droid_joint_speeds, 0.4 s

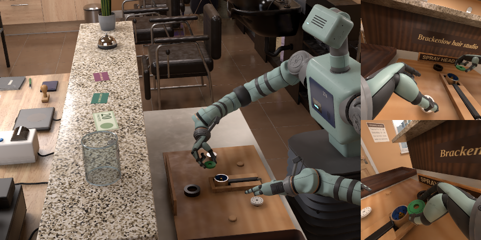R joints 49 41 -41 91 105 -48 37, 529 -24 861, -34 74 -58, 91 41 0, 23, tips 13 13 104, 13 61 105, 5 37 54. L joints 6 73 -23 135 34 -30 112, 415 190 871, 16 -80 -58, -98 -20 0, 52, tips 12 4 105, 13 -83 106, 5 -37 62. Torso joints 201. Camera 950 1541 1853, -18 -88 -45, -98 21 -3

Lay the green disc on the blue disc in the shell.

[0.00, 0.00, 0.00, 0.00, 0.00, 0.00, 0.00, 0.90, 0.000, 0.000, 0.000, 0.000, 0.000, 0.000, 0.000, 0.000, 0.000, -0.13, 0.04, -0.07, -0.14, -0.11, 0.35, -0.23, 0.35, 0.000, 0.000, 0.000, 0.000, 0.000, 0.000, 0.000, 0.000, 0.000, 0.000]
